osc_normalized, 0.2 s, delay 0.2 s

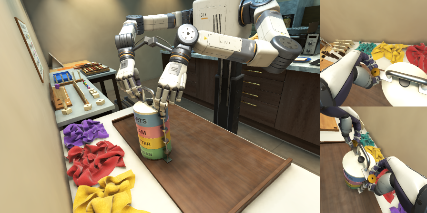R 669 13 251, -15 22 -96, 84 55 0, 22, tips 14 27 124, 24 64 125, 6 64 126, -10 40 66, -21 39 59. L 691 179 253, 13 -23 -96, -85 -52 1, 22, tips 16 -28 124, 24 -65 125, 6 -65 125, -10 -40 66, -21 -39 60. Base. Camera 1019 556 488, -58 -69 -43, -73 68 -10

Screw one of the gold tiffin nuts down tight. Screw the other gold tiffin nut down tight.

[-0.002, 0.001, 0.000, -0.002, 0.000, -0.395, 0.90, -0.001, -0.013, 0.008, 0.000, 0.000, 0.000, 0.000, 0.000, 0.000, 0.000, 0.000, -0.016, 0.000, 0.000, 0.000, 0.002, -0.002, 0.001, -0.002, -0.004, -0.476, 0.90, 0.000, 0.000, 0.000, 0.000, 0.008, 0.000, 0.000, 0.000, 0.000, 0.000, 0.000, -0.013, 0.004, -0.003, -0.009, 0.000, 0.000, 0.000]
